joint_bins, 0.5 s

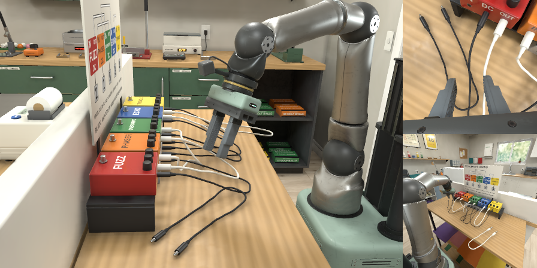R joints -32 2 2 100 -1 57 3, 453 270 125, 32 20 -93, 52 -86 0, 36. Torso joints 335. Camera 536 941 409, -7 -93 -35, -100 7 3

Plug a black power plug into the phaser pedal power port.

135 150 128 97 142 169 68 90 128
